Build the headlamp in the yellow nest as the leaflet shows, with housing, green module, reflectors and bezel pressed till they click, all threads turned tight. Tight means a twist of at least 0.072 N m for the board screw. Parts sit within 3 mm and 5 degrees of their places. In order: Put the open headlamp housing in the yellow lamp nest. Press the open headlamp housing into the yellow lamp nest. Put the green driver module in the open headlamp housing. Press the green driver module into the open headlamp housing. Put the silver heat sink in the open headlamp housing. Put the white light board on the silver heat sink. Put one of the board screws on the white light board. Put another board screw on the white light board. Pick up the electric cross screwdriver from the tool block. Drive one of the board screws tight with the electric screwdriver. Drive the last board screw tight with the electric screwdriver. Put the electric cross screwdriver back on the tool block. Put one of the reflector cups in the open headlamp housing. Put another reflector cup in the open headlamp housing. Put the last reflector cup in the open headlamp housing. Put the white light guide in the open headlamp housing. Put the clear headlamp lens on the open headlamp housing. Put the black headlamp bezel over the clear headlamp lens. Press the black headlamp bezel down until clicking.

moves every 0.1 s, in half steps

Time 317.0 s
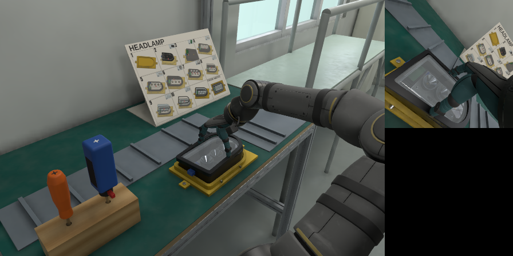C531 R516612410500600500428500569081t512488602i518589604m503592604e569552324

R502502500500508500500t501499499
hold
R502502500t502499499
Rt503499500
Rt502499500
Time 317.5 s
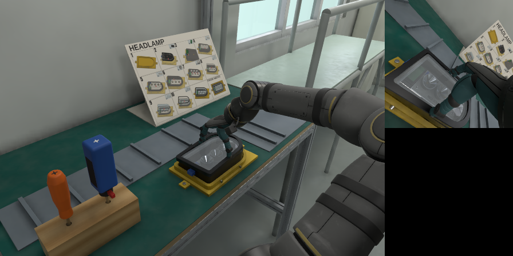C531 R516612410500600500430500572081t513488602i518590604m503592604e569551323

hold
Rt501499500
Rt500499500
Rt499500500
R498494502
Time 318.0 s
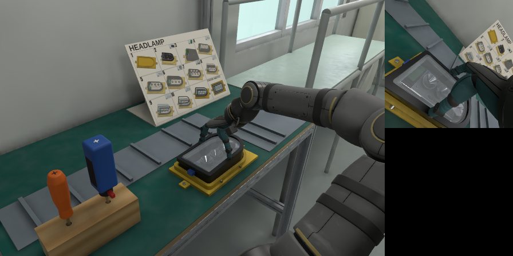C531 R516612410500600500430500572081t514487602i518590604m503592604e569551323

R498480500
R498470500
R500474500
hold
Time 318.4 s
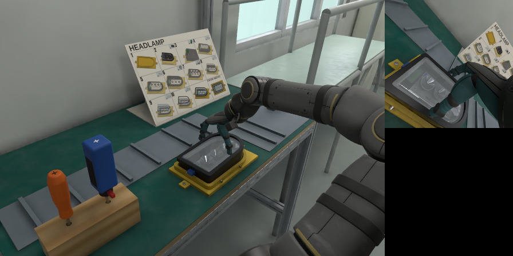C531 R516609410500600500430500572081t513487602i518590604m503592604e568550322

hold
hold
hold
R494502501500496500500
R491506502500490500500
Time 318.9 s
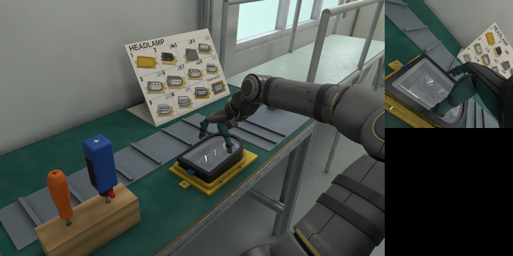C531 R516608410500600500430500572081t513487602i518590604m503592604e568550322

R489510502500488498500
R494514501
hold
R498506500500498500500
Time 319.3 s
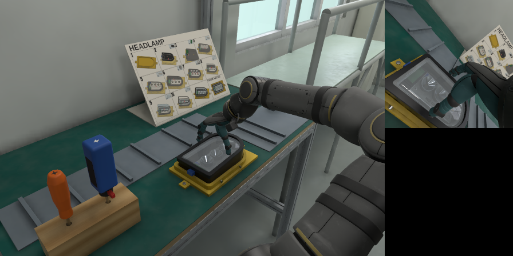C531 R515610410500600500426500568081t513487602i518590604m503592604e569552324

hold
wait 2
R498502502
R498506502
R500508502
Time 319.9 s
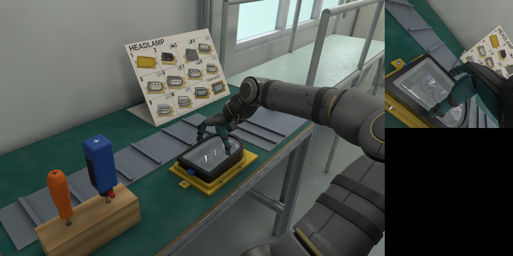C531 R515610410500600500426500567081t513487602i518590604m503592604e569552324

R500510500
R500510500
R498510500
R498510502
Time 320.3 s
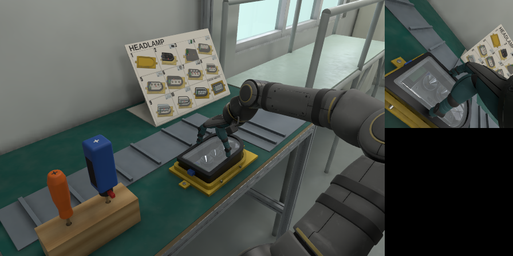C531 R515612410500600500426500567081t513487602i518590604m503592604e569552324

R498512502
hold
R500500500
Rt500500501
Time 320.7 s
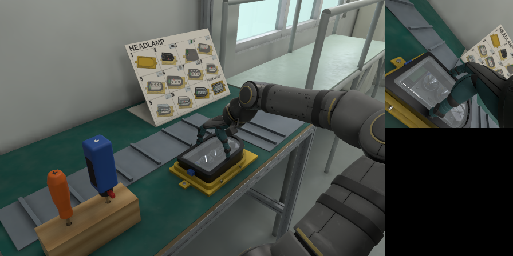C531 R515612410500600501426499567081t513487602i518590604m503591604e569552324

hold
hold
Rm501500501
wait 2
R500502500t499500500
R502502500498502500500
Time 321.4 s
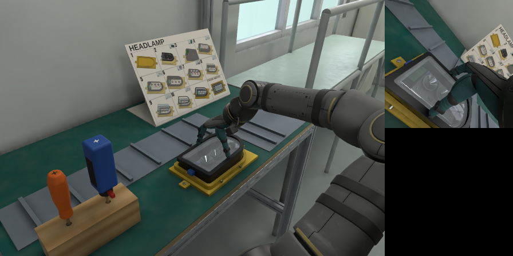C531 R515612410500600501426500568081t513487602i518590604m504592605e569552324

R504502501498504500500
R506502501
R506502501500504500500
Rm499499500
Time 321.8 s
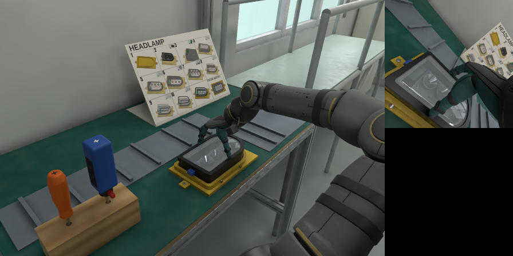C531 R516612410500600500428500569081t512487602i518590604m504592605e569552324

R502500500500502500500
Rt501500500
hold
hold
R500484500
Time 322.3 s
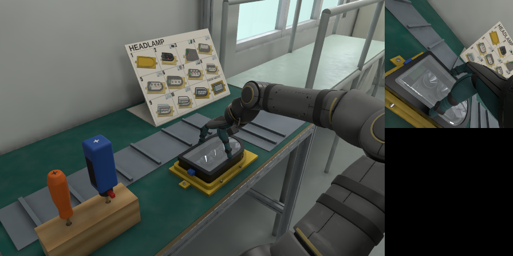C531 R516613410500600500428500570081t513487602i518590604m503592605e569552324

R498468500
R498468500
hold
hold
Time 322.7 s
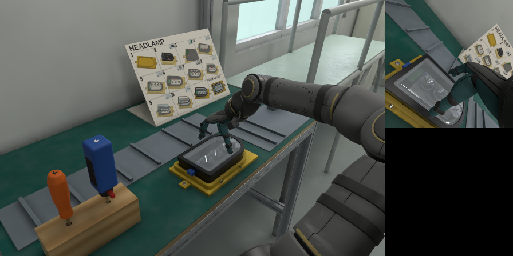C531 R516608410500600500428500570081t513487602i518590604m503592605e569551323

R500498502
hold
hold
R498506502495500503500
R498512502493498507500
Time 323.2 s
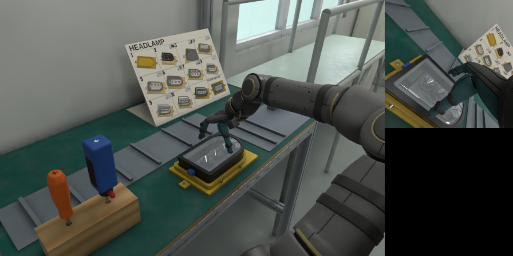C531 R516609410499600499428500570081t513487602i518590604m503592605e569551323

R496516501490498508500
R496516501490498508500
R496512499492498509500
R498508502493498507500
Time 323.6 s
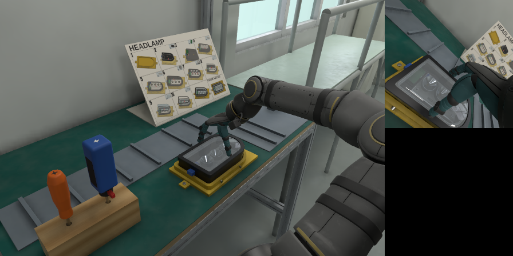C531 R515611410494600494427500569081t513487602i518590604m503592605e570554325

hold
R498504500
hold
hold
hold
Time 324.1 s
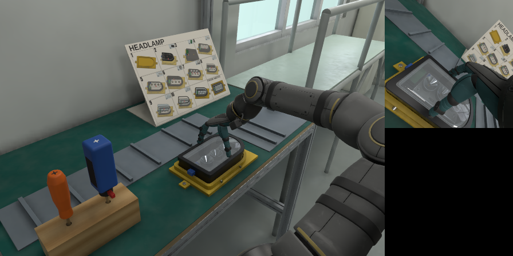C531 R515612409493599492427500568081t513487602i518590604m503592605e570555326

R500500502
R500504502
R500508502
R500512500
R498514500
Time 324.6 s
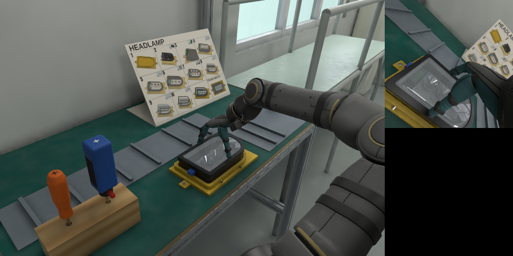C531 R516612410493599492427500568081t513487602i518590604m503592604e571555327

R498516500
R498518500
R498522500
R498524500
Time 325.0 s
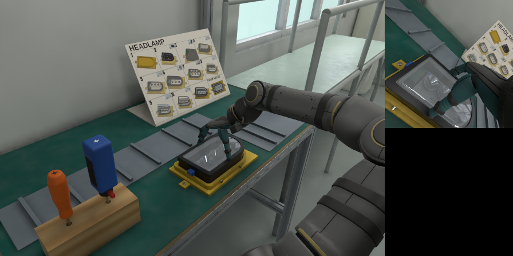C531 R516613410492600494427498568081t513487602i518590604m503592603e571556326

R498528500m500499501
R498532500t499501500
hold
hold
R500530500m500499503
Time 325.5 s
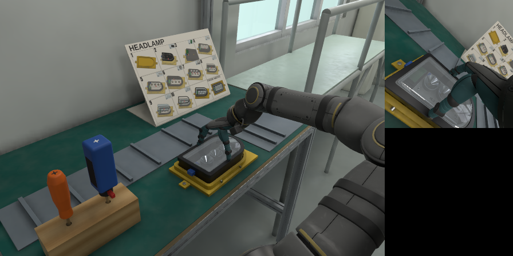C531 R515614410492600496427497568081t513485602i518590604m504592602e571556326

Rt499503500
R499502504500500500500
Rt499504501m499499504
hold
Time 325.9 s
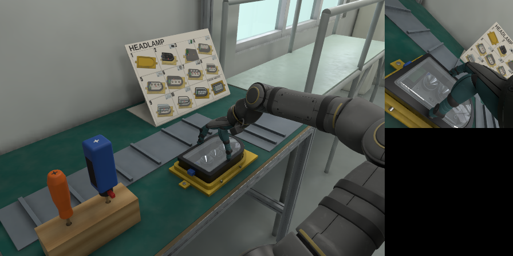C531 R515613410491600497427496569081t513487602i518590604m505590605e572556325

hold
Rm498502500
hold
R498502502m497503499
R498482502
R500460500496502499500t499500500
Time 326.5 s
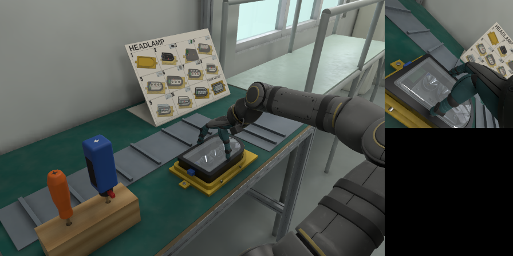C531 R515613410491600496427496568081t512489602i518590604m502592605e571556325

R512434492491508506500t500499500m500501499
R524426480485514513500t500498500m501500499
R536438470480522521500m502499499
R544454464477526524500
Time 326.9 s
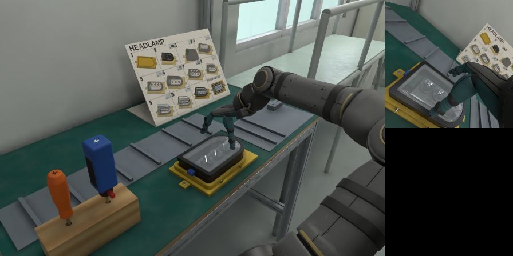C531 R517604408487599492431497572081t512487602i518590604m503593604e572553321

R549470459477528526500
R551480459476528528500
R549486459477528526500
R544488464477526524500
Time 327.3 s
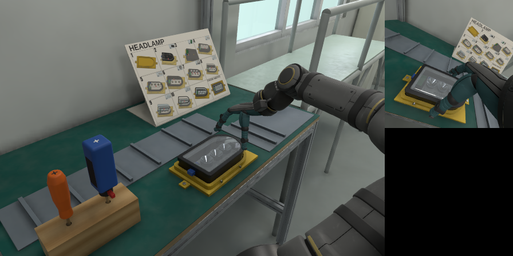C531 R525598402471594483443497582081t512487602i518590604m504592604e575553313

R534490470480520519500
R527492477485516515500
R520496483489510512500
R514498489492508509500
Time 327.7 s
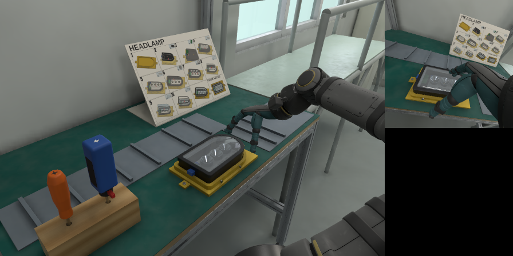C531 R530596396459588478453501588081t512487602i518590604m504592604e577554308

R507498493
hold
hold
hold
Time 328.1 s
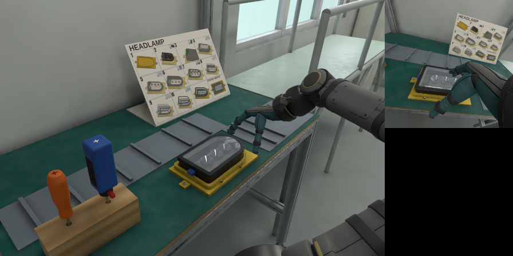C531 R532596395456586476455502590081t512487602i518590604m504592604e577554306

hold
hold
hold
hold
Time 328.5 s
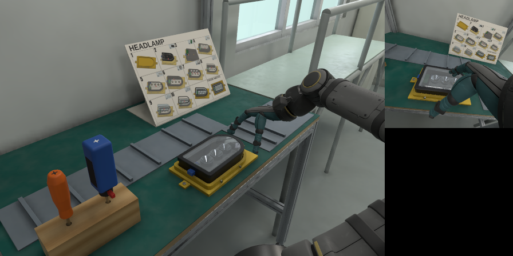C531 R532596395456586476455502590081t512487602i518590604m504592604e577554306

hold
hold
hold
hold
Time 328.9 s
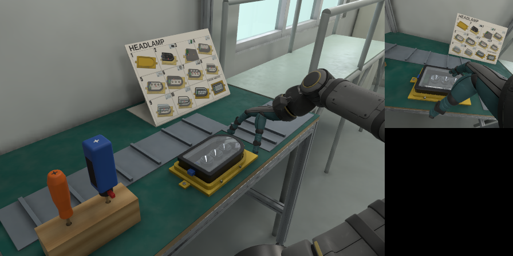C531 R532596395456586476455502590081t512487602i518590604m504592604e577554306

done
